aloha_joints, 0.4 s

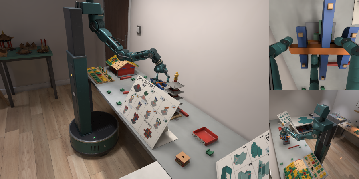R joints 62 47 63 12 -70 158, 379 -532 148, -1 -7 -100, -75 65 -4, 78, tips 0 -65 152, 55 32 152, -12 7 151. Torso joints 638. Base. Camera -503 -1500 729, 50 74 -45, 84 -53 5
[1.086, 0.823, 1.107, 0.216, -1.224, 2.752, 0.53, 0.000, -0.065, 0.152, 0.055, 0.032, 0.152, -0.012, 0.007, 0.151, 0.638, 0.000, 0.000, 0.000]

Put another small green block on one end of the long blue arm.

[1.086, 0.832, 1.126, 0.214, -1.252, 2.758, 0.53, 0.000, -0.064, 0.153, 0.056, 0.032, 0.152, -0.012, 0.007, 0.153, 0.638, 0.000, 0.000, 0.000]
